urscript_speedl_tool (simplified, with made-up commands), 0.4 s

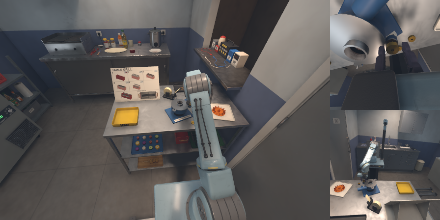R 180 597 691, 0 100 1, 100 0 -5, 34. Base. Head -6 44. Camera 1583, 0 70 72, 100 0 0

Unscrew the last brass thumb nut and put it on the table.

speedl(in_tool([0.030, 0.013, 0.000, 0.00, -0.01, 2.18]), a=5)
rq_move(134)
set_base([0.000, 0.000, 0.000])
set_head([0.00, 0.00])
